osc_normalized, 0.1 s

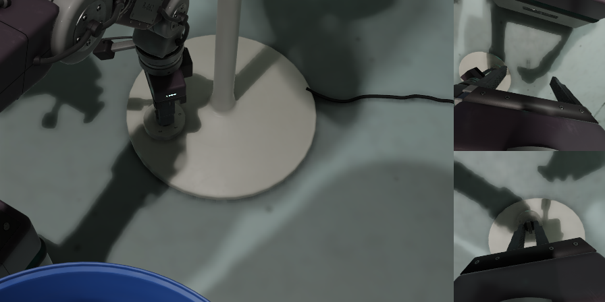R 521 -179 66, 0 0 -100, 67 75 0, 24. L 407 0 300, 0 0 -100, 0 100 0, 110. Camera 17 -549 1095, 42 21 -88, 51 -86 4

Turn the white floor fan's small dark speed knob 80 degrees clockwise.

[0.000, 0.000, 0.000, 0.001, 0.003, 0.000, 1.00, 0.000, 0.000, 0.000, 0.000, 0.000, 0.000, -1.00]
